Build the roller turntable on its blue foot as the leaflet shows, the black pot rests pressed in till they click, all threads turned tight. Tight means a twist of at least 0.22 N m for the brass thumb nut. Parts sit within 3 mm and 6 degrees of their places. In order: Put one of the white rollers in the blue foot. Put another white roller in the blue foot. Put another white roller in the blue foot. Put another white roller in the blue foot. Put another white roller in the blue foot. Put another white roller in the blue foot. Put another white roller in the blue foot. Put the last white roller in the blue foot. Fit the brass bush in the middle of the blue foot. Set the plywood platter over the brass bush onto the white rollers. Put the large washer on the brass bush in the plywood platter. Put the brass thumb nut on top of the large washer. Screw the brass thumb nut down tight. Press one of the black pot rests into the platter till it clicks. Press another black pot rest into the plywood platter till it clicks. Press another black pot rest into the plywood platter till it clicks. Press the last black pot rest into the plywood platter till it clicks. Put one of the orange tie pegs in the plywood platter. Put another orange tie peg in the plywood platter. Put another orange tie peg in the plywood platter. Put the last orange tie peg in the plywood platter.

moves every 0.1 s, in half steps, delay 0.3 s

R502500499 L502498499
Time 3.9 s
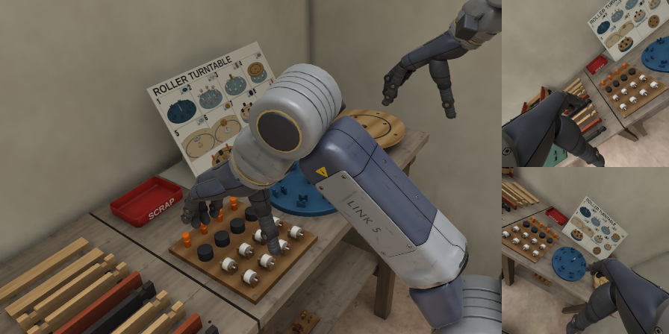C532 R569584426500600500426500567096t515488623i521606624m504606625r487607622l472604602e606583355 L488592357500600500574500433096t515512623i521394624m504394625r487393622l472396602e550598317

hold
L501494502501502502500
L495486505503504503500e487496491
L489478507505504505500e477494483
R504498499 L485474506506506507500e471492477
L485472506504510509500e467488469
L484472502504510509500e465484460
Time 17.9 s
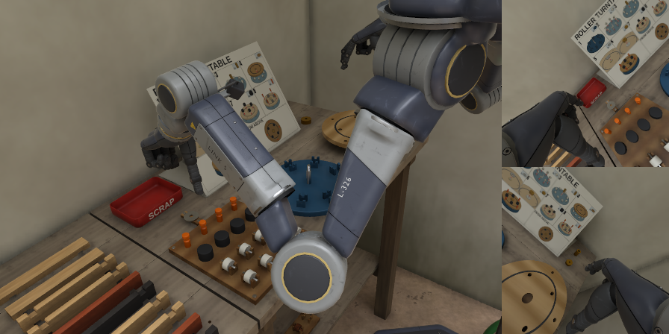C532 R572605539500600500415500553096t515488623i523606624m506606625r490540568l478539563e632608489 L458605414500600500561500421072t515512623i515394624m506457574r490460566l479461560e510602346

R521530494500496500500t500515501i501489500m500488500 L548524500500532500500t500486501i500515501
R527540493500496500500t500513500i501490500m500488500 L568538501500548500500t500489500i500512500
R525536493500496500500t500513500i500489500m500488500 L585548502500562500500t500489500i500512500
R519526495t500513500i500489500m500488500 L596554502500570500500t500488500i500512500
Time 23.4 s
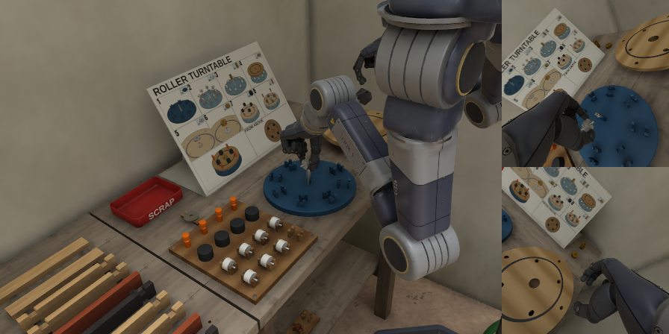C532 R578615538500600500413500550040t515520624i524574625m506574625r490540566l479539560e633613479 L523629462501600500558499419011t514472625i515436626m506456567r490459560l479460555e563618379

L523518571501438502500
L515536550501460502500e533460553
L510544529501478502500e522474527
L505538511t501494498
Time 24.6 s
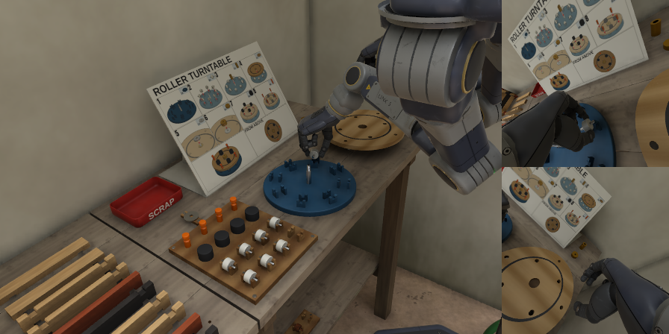C532 R578615538500600500413500550040t515520624i524574625m506574625r490540566l479539560e633613479 L529640485500600500596500470011t514471624i516436626m506456567r490459560l479460555e585603405

L499522496
L499518498
hold
L501502498t502495499
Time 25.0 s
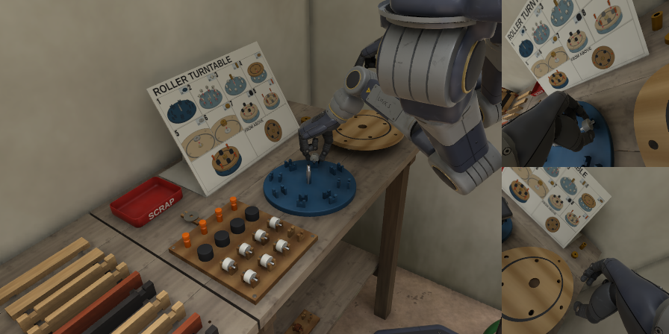C532 R578615538500600500413500550040t515520624i524574625m506574625r490540566l479539560e633613479 L529643484499600498596500471011t514471624i516436626m506456567r490459560l479460555e585604405

hold
hold
Lt501496499i500504499
Lt500499500i500501500
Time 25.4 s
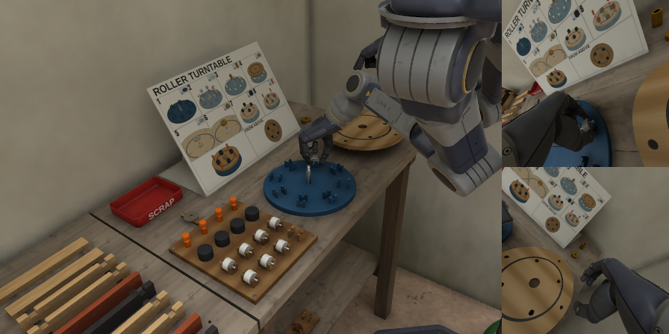C532 R578615538500600500413500550040t515520624i524574625m506574625r490540566l479539560e633613479 L529645484499600498596500471010t515471624i516436626m506456567r490459560l479460555e584604404

L499500498t500501500i500499500
Lt500502500i500498500
Lt500503500i500497500
Lt500504500i500496500
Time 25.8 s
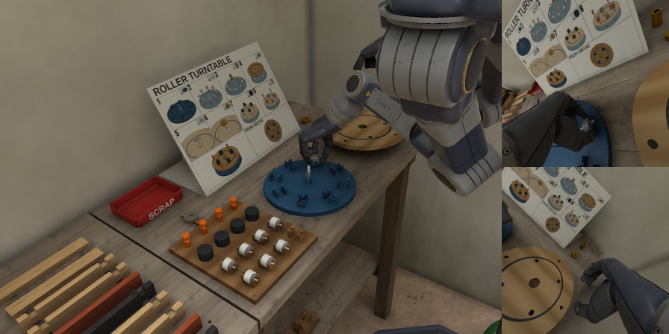C532 R578615538500600500413500550040t515520624i524574625m506574625r490540566l479539560e633613479 L529645484499600498596500471011t515472624i515436626m506456567r490459560l479460555e584604404

Lt500502500i500496500m500500502r500500502l500500502
Lt500501500m500501504
L501496498r500500503
L501482498m500501503l500500502
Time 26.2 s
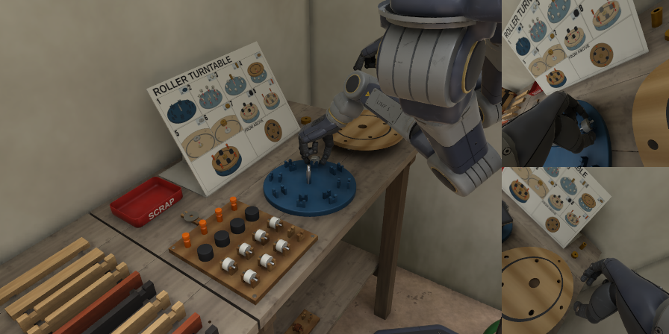C532 R578615538500600500413500550040t515520624i524574625m506574625r490540566l479539560e633613479 L529645484499600498596500471017t515476624i515431626m506456568r490459561l479460555e584604404

L499464496t500503500i499498500m500500502r500500502
L497442488m500500502r500500502
L493430475500506500500t500502500m500499502l500500501e506496498
L484448448499534498500r500501501e490526461
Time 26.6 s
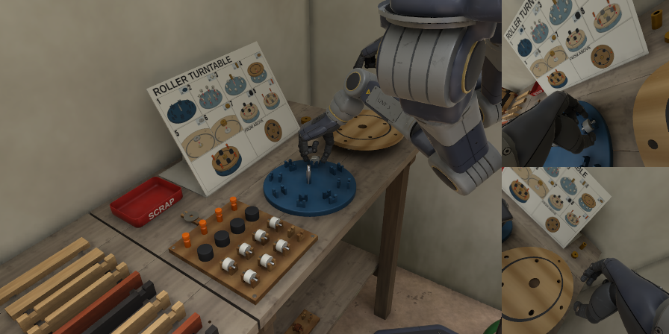C532 R578615538500600500413500550040t515520624i524574625m506574625r490540566l479539560e633613479 L529641484499600498596500471018t515476624i515429626m506457572r490459564l478460558e585603405

L475472420499562498500l500501501e468552424
L466488401499574498500r500501501e436564399
L464496396500576500500l501501501e416558392
L471496414502562499500e425540410
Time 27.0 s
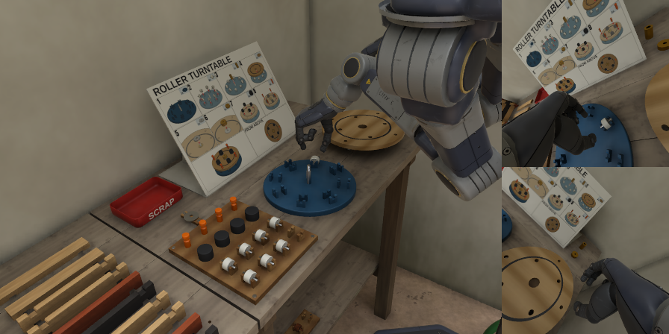C532 R578615538500600500413500550040t515520624i524574625m506574625r490540566l479539560e633613479 L526631474500600498586499449022t515478624i515428626m506456574r490460565l478460559e583608396

L480496439500546500500e437522434
L485500450499536498500e462510456
L485500450499534498500e501500479
L482500439499542498500e522496498
